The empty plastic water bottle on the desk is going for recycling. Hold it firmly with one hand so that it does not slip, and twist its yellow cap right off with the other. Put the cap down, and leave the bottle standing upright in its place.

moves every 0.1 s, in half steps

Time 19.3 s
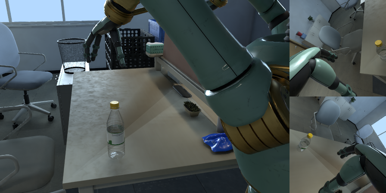C522 R540530460500600500415500553081t513490603i520589604m505590605e605518454 L475537407500600500585500447081t513510603i518411604m503411605e501492337

R501500496 L501500496
hold
Ri501500500
Rm501500500 L502500497
Ri502500500m502500500
R502498497
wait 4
R501504496 L501504496
R501514496e497514501 L501514496e498516506
R502526497e497528501 L501528496e498532506
R501536498e497538501 L502538497e498542506
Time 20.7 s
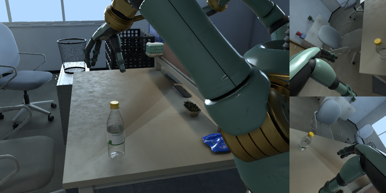C522 R540535460500600500415500553081t513490603i520589604m505590605e605522454 L475541406500600500585500447081t513510603i518411604m503411605e501495337

R499546497e500544500 L502548497e498544506
R501550496e502546501 L501550496e497546505
R502544497e500542500 L501544496e497544505
R502540497e497540501 L502540497e498542506
R501538496e497540501 L502538497e498542506
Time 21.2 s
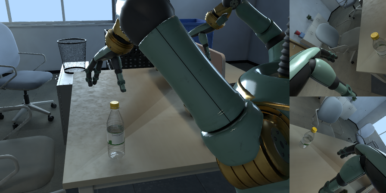C522 R540546460500600500415500553081t513490603i520589604m505590605e605534454 L475553407500600500585500447081t513510603i518411604m503411605e500507337

R501540496e497538501 L502540497e498542506
R501536496e497536501 L501538496e499542504
R502536497e497538501 L501536496e499542504
R502540497e497540501 L501538496e498542506
R499538497e497538501 L502538497e498542506
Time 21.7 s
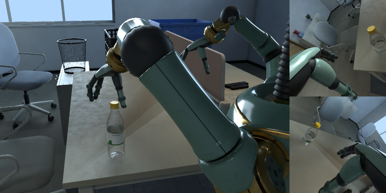C522 R540558460500600500415500553081t513490603i520589604m505590605e605545454 L475565406500600500585500447081t513510603i518411604m503411605e500518337

R499538497e497538501 L502540497e498542506
R502538497e497538501 L499538497e498542506
R502534497e497536501 L499536497e501542506
R501528496e496532499 L502530497e501542506
R501516496e496522499 L502516497e501530506
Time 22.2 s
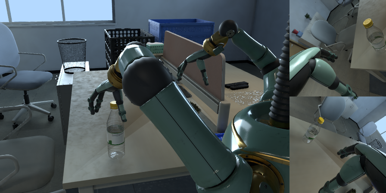C522 R540567460500600500415500553081t513490603i520589604m505590605e605555454 L475574407500600500585500447081t513510603i518411604m503411605e500529337

hold
hold
L501502496
hold
hold
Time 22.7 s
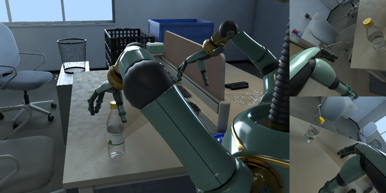C522 R540567460500600500415500553081t513490603i520589604m505590605e604556454 L475574406500600500585500447081t513510603i518411604m503411605e501530337

L498512503512496496500
L495524511527494492500
L495532516539490488500
L493536517546488485500
L493538517549488484500
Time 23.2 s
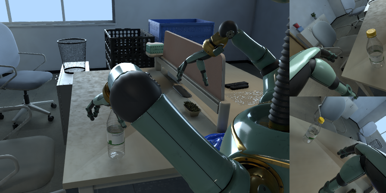C522 R540568460500600500415500553081t513490603i520589604m505590605e604556454 L473582412508595531589507455081t513510603i518411604m503411605e496532332

L495540518550488485500
L495540518549488484500
L498540518548488481500
L497540519548488481500
L494540520550486483500
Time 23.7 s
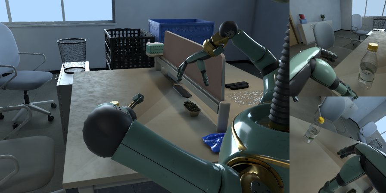C522 R540568460500600500415500553081t513490603i520589604m505590605e605556454 L473592419516569571595509469081t513510603i518411604m503410605e487544329

L494540520550486485500
L497538522550488485500
L498540525552488484500
L498542528552486484500
L499544531550486485500
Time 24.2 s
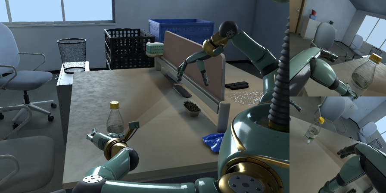C522 R540568460500600500415500553081t513490603i520589604m505590605e605556454 L471602428513526596599505485081t513510603i518411604m503410605e479576330

L500544533548488486500
L502540533539492488500
L505532529527494492500e532566538
L503518517512496496500e522536524
hold
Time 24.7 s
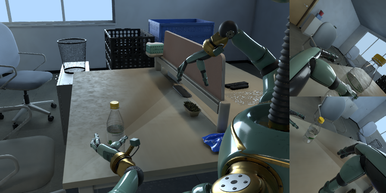C522 R540568460500600500415500553081t513490603i520589604m505590605e605556454 L471609436508500600600500492081t513510603i518411604m503410605e486596339

hold
hold
hold
R501500498
L502498497
L503498495
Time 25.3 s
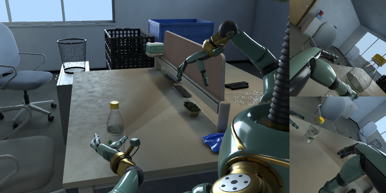C522 R540568460500600500415500553081t513490603i520589604m505590605e605556454 L471609436508500600600500492081t513510603i518411604m503410605e486596339

hold
hold
hold
L502500516
L503500535
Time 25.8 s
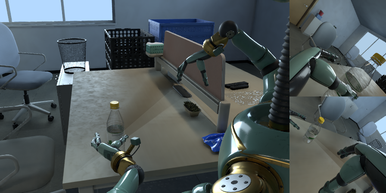C522 R540568460500600500415500553081t513490603i520589604m505590605e605556454 L471609438508500600600500492081t513510603i518411604m503410605e486596340

L505500551
L505500561
L505500565502500501500
L504500563
L505500551
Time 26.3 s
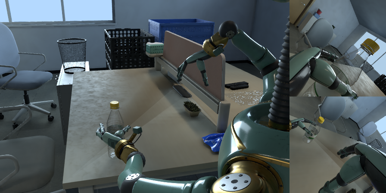C522 R540568460500600500415500553081t513490603i520589604m505590605e605556454 L472609454508499600600501492081t513510603i518411604m503410605e496596357

L504498538
L502498518
hold
L502498494
hold
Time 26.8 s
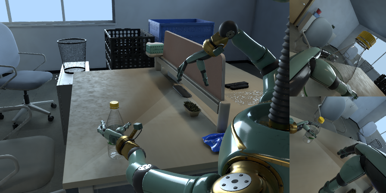C522 R540568460500600500415500553081t513490603i520589604m505590605e605555454 L473610460508500600600500492081t513510603i518411604m503410605e502595364

Rt500502501i500496501m500498500 Lt500498501i500502501m500502500
R493500493501514503500t500510501i500493501m500489500 Lt500495501i500505501m500505500
R483500486501530506500t500512501i500493501m500488500 Lt500496501m500505500
R474500478500542507500i500495500m500495500 Lt500493500i500505500m500505500
R470500473499550509500t500501499i500496500m500496500 Lt500494500i500505500m500505500
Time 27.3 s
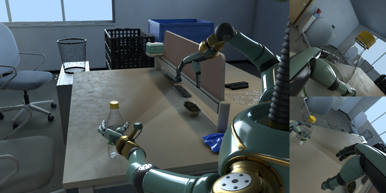C522 R535568457496600500431497572065t513502605i520580606m505579605e602552454 L473610460508500600600500492073t513503604i518418605m504417605e502595364

R470500473499554509500t500499499i500496500 Lt500495500i500505500m500505500
R472498474499556509500t500501500i500499500m500498500 Lt500495500i500505500m500505500
R473500475498556511500t500511501i500495501m500495500 Lt500494500i500505500m500505500
R472500477495556511500t500501500i501500500m500499500 Li500505500m500505500
R472500477493556510500t500508500i500496500m500495500e441468480 Lt500495500i500505500m500505500
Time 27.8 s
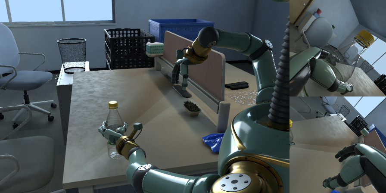C522 R527568451488599502478496597058t513505605i520576606m505575605e589539449 L473610460508500600600500492058t513496604i518426605m504424605e502595364

R473502475493554510500t500497500i500502500m500501500e444466473 Lt500495500i500505500m500505500
R473502475494554513500t500497500i500501500m500502500e448464466 Lt499500500i500501500m500505500
R475502476492556512500e451464458 Li500499500m500505500
R477504477491554511500t500498499e450472460 Lt500501500m500505500
R475502476491554513500e451478458 Lm500505500
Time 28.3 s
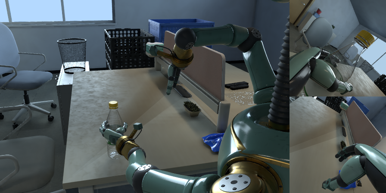C522 R519569445480598503530503595061t513503605i520577606m505576605e575529439 L472610460508500600600500492054t512495604i518427605m504432605e502595364

R477504477490554512500e453482455 Lm500505500
R477504480488554511500e453486455 Lt500496500i500503500m500501500
R477504480488552511500e455490456 Lt501479499i500513500m500505499
R477506480488552511500e456494454 L504496493t502465493i500522497m500510497
R480506480487552513500e458498455 L510482488501498503500t503461490i499525496m500514496
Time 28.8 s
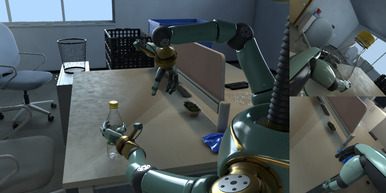C522 R512570440472596504572519567061t513503604i520577606m505576605e564525426 L473609460508500600600501492042t512488604i518431605m504434605e502595364

R482506481485552512500e457504460 L518464480502494508500t503465490
R482508483485552512500e457510467 L534464467504488519500t504465489i499526494m500517495
R483510486483552511500e458514472 L550476454506484530500
R484512487482550512500e463516480 L559490443510484535500
R486514488484546513500e468518491 L563500441510484535500
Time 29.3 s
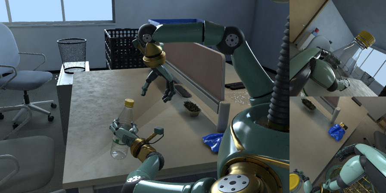C522 R506573437463593505591535521061t513503604i520577606m505576605e555526416 L484603449495495600597524506039t512487604i518433604m503436605e497597357

R491514492486540510500e475518498 L556504448508486532500
R494512494488532507500e480514501 L545504458507488526500
R498508496492518504500e486510503 L528502475506492516500
R501502498496506502500 L511500491
hold
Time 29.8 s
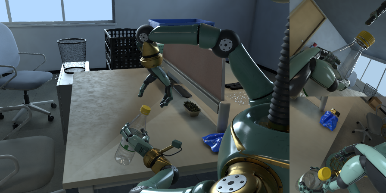C522 R504575436460592506592540499061t513503604i520577606m505576605e552528416 L491604442488489599591538515039t512487604i518433604m503436605e498602355

hold
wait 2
R503500495
R504502493
R504502493
R503500495
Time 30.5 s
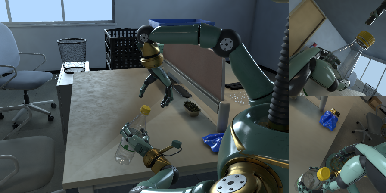C522 R505575436460592506592540500061t513503604i520577606m505576605e552528415 L491604442489489599591538515039t512487604i518433604m503436605e498602355

hold
hold
R496510499498500499500t500506500i500497499m500495500
R489518502495498497500
R487524501495498497500t500506500i500496500m500495500e469528503
R487526498496500499500t500505500i500494500m500495500e473524501
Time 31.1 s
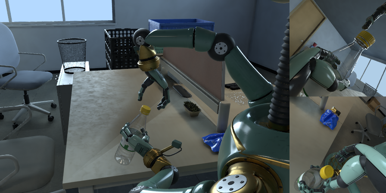C522 R502578437462592503593538499052t513508604i520573605m505572605e549531416 L491604442489489599591538515039t512487604i518433604m503436605e498602355

R489522498497500501500t500505500i500494500m500495500 L502498497
R495518497t500505500i500495500m500495500
R499510497t500504500i500495500m500495500
R502504497t500504500i500495500m500495500
Rt500504500i500495500m500495500
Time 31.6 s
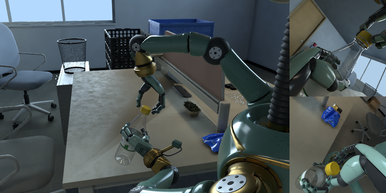C522 R500582437462592501592538499037t513514604i520565605m505564605e547533417 L492603442489489599591538515039t512487604i518433604m503436605e498602355

Rt500504500i500495500m500495500
Rt500504500i500495500m500495500
Rt500504500i500495500m500495500
Rt500504500i500495500m500499500
Rt499500500i500499500m500499499
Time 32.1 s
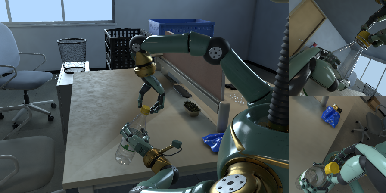C522 R500582437462592501592538499026t513519604i520558605m505558605e547533417 L491603442489489599591538515039t512487604i518433604m503436605e498602355

Rt501514496i499494498m500492497
Rt503528490i498487496m500485494
Rt504537484i498482494m499481492
Rt504535484
Rt504535484i497481494m499481492
hold
Ri497481493
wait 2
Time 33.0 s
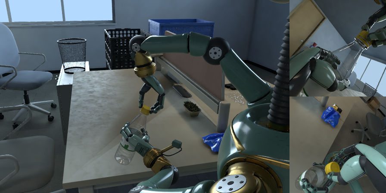C522 R500582437462593501593538499022t513521604i521557605m503556605e547533417 L491603442489489599591538515039t512487604i518433604m503436605e498602355

R502500497510474499500
R503498495522448500500t503533485i496483494m502483492
R504498493526438500500t501526490i496487496m502487495
R506498494527434499500t498529488i497485495m501487494
R504500498528432497500t495532486i498482494m500486494
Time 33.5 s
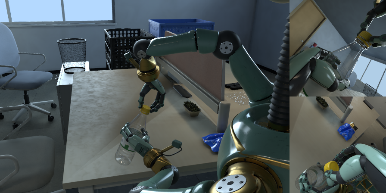C522 R501582436462592501583534545022t521521604i520558605m504554605e551527409 L491603442488489599591538515039t512487604i518434604m503437605e499602356

R503500499527434499500t494535483i498480492m500485493
R503498499526436500500t491535483i497479492e530478487
R503498499526438500500t488534484m501488494e533480500
R501498498524442499500t486534484e531484508 Li499521496m501514495
R500498500522446500500
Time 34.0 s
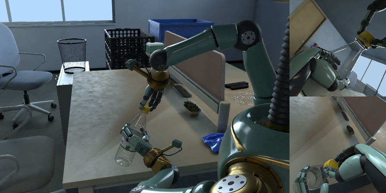C522 R501583436463593502543516589019t527524603i517559605m504552604e561521406 L491603442487489599591538516035t513485603i517435604m503438605e499602356

R500498500519452500500t482533484i500477492
R501498498517458499500
R502500497512474500500t492534484i499479493m500483492
Rt502532485i497482493m499479490 L499500497500502500500
R504500498t509531487i496485494m498478490
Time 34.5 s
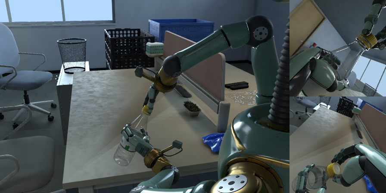C522 R501582437462592502514504599020t500524602i522553604m507559606e566519405 L492604442489489599591539514035t511485603i518436604m503438605e499602355

hold
R504500498500498500500t513529489i497488496m498481492
R506500499507480500500t513525492i498490497m500483494
R507500500518458502500t513522494i498490497m501486495e526492512 L499498497
R510500499525440502500t510520494i497491497e540494545
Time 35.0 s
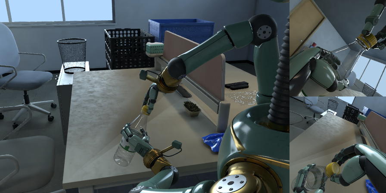C522 R501582437461592502497497600023t506521604i521556605m505558606e569518405 L492604442489489599591539514035t511485603i518436604m503438605e498602355

R508500498529428503500t507517495i497492497m500489495e544498575
R507502500534422503500t504515496i498492498m499491497e548510591
R506504499537418503500e552532618 Lt507467490
R504502498537416503500t499515496e558558637
R504500498538416501500e558578630
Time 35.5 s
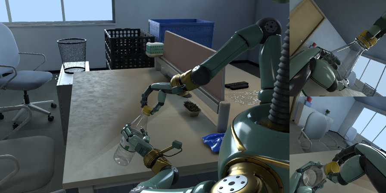C522 R502583436458591500431468565024t514521604i521558605m505558606e584524432 L492604442489489599591539514035t511485603i518436604m504438605e498602355

R504502501540418500500e554584600
R503502499540418500500e540564560
R501502498540416498500
R499500497540416500500
R500498500539416502500
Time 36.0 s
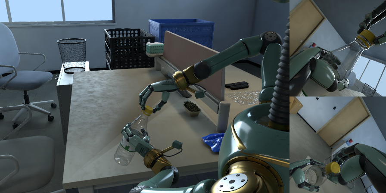C522 R502582436456590501411457482024t512521604i521558605m505558606e591531442 L492604442489489599591539514035t511485603i518436604m504438605e498602355

R502500501542416499500e441474473
R504502501541418496500
R506502502540418498500t501514496e430498490
R506502499540416498500e414498477
R502500497540416498500e407502467
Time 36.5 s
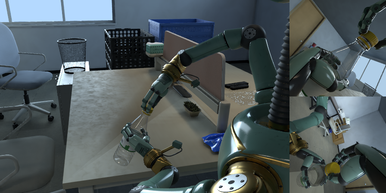C522 R503582437456590501450476417024t512521604i520557605m505558606e574527435 L492604442489489599591539514035t511485603i518436604m504438605e498602355

R502500494542416499500e408512466
R502500494542416499500t502515496e413518464 Lt509467490
R502498497542416499500e420524462
R504496498539418499500e430526464
R505496496534428499500
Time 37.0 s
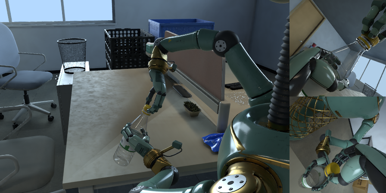C522 R503582437457590501527514405024t511520604i520557605m505557606e554530424 L492604442489489599591539514035t511485603i518436604m504438605e498602355

R504494493529442500500t504516496
R503496495517466499500
R503500495506488499500
hold
R502500497499500502500
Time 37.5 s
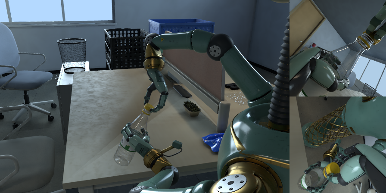C522 R503581437458591501559528424024t512519604i520556605m505556605e550532421 L492604442489489599591539514035t512485603i518436604m504438605e498602355

hold
L498498496
R513482499498508499500 L492498502501502496500
R528462504493516496500 L483498511500502493500
R538470518484538487500 L467496531498508484500
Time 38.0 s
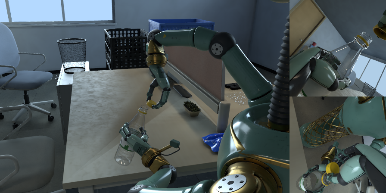C522 R505578438458591501556527422024t513519604i520556605m505556605e552530422 L490604443490489599591538514035t515485603i517436604m503439605e498602356

R546494535477560477500 L450494551496512473500
R542534545477568473500 L446496553497514469500
R532568545480566472500 L454498544497514469500
R526586536486558474500 L463498531496512473500t502467489
R522594529491550477500 L472502520497510476500
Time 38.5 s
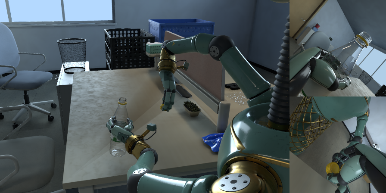C522 R517589450482598500504501400024t513519604i520556605m505556605e554534432 L477603457500494600599513501035t515485603i517436604m503439605e499595362

R519596522495546482500 L481504511499510480500
R516598520498540484500 L487506508498508484500
R513602516500534486500 L489508505497506486500
R513602513499530487500 L493510503497506486500
R511598509500522493500 L497512501499506490500
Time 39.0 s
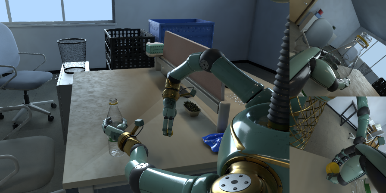C522 R521617456498600499467499406024t513519604i520556605m505556605e550546439 L473606460507496600600497493035t514485603i517436604m503439605e500594364

R507594507502510497500 L498514499499502494500
R504576501 L501512496t502467490m501514494
R504554498 L502506494500500500500
R502534497 L503504492
R502518497 L503502492
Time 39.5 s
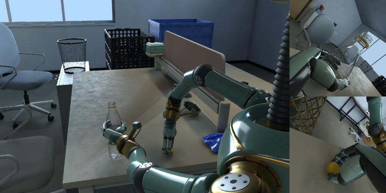C522 R522636458499600500463500407024t513519604i520556605m505556605e547558443 L473609461508496600600494492035t513485603i517436604m504439605e503595365

R502508497500502500500
hold
hold
hold
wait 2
R498498496
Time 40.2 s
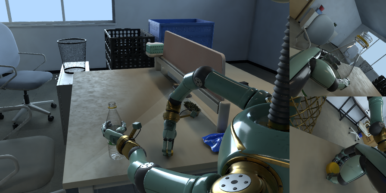C522 R522637458499600500462500407024t513519604i520556605m505556605e547559443 L473609461508496600600494492035t514485603i517436604m504439605e503595365

hold
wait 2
Lt501469491i500514498
Lt500481498i500505500m500507496
Lt500506504i500481499m500490499
Lt501533496i500467493m499468495
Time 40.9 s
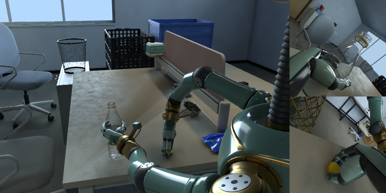C522 R521637458499600500462500407024t513519604i520556605m505556605e547559443 L473609461508496600600494492042t514487605i518429604m504435604e503595365

Lt502543486i500461486m499456488
Lt499535484i500473487m499465488
Lt497518488i500487492
Lt498507493m500493495
Li500498499
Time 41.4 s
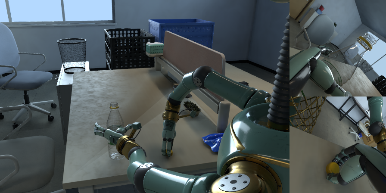C522 R521637458499600500462500407024t513519604i520556605m505556605e547559443 L473610461508496600600494492081t512531590i518391590m503391591e503595365

Rt500510498i499495499m500496499 L503496488i500499499m500498499
Rt500502500i500499500m500499500 L501496477
Rt500499500i500501500m500501500 L501496462501500498500e468512465
Rt500498500i500502500m500502500 L501494448e461514450
R503496495t500497500i500504500m500504500 L499490437
